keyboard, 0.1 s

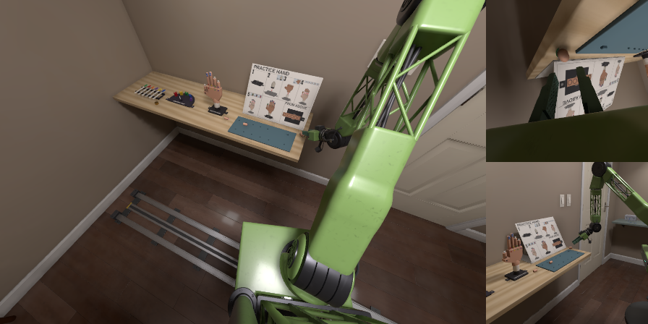R 369 674 691, -29 59 76, -95 -6 -31, 32. Base. Camera 725, 0 82 58, 100 0 0

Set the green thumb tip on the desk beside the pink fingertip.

-
